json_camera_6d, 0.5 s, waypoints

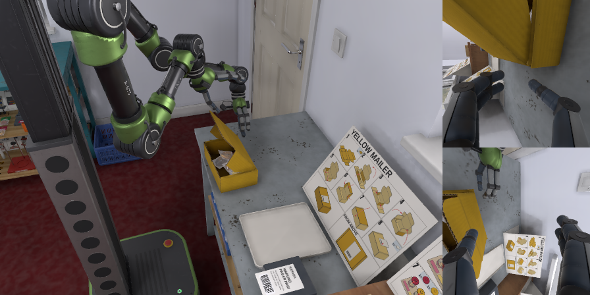R 25 -190 1265, 76 33 56, 58 -74 -34, 126, tips 0 -75 145, 12 74 147, -12 74 147. L 95 -70 1476, 15 93 -35, -7 36 93, 40, tips 0 29 146, 12 -28 147, -12 -28 146. Base. Camera 977, -3 -77 -63
{"right": {"position": [0.025, -0.190, 1.265], "rotation": [-0.308, -0.580, 0.754, 0.578, -0.744, -0.337], "gripper": 0.126, "thumb": [0.000, -0.075, 0.145], "index": [0.012, 0.074, 0.147], "middle": [-0.012, 0.074, 0.147]}, "left": {"position": [0.095, -0.070, 1.476], "rotation": [-0.986, 0.117, -0.115, -0.065, 0.361, 0.930], "gripper": 0.040, "thumb": [0.000, 0.029, 0.146], "index": [0.012, -0.028, 0.147], "middle": [-0.012, -0.028, 0.146]}, "base": [0.000, 0.000, 0.000]}

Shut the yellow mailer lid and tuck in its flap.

{"right": {"position": [0.026, -0.189, 1.266], "rotation": [-0.306, -0.595, 0.743, 0.592, -0.730, -0.341], "gripper": 0.126, "thumb": [0.000, -0.074, 0.145], "index": [0.012, 0.073, 0.147], "middle": [-0.012, 0.073, 0.146]}, "left": {"position": [0.097, -0.043, 1.451], "rotation": [-0.986, 0.123, -0.116, -0.065, 0.361, 0.930], "gripper": 0.040, "thumb": [0.000, 0.029, 0.145], "index": [0.012, -0.028, 0.147], "middle": [-0.012, -0.028, 0.146]}, "base": [0.000, 0.000, -0.001]}
